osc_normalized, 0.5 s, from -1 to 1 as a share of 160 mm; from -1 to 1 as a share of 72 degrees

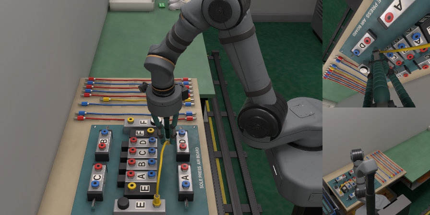R 434 -92 81, -8 -11 -99, 4 99 -12, 17. Base. Camera 460 806 853, 0 -81 -59, -100 0 1

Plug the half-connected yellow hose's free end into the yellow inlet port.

[0.154, 0.261, 0.228, 0.184, -0.022, 0.000, 1.00, 0.000, 0.000, 0.000]
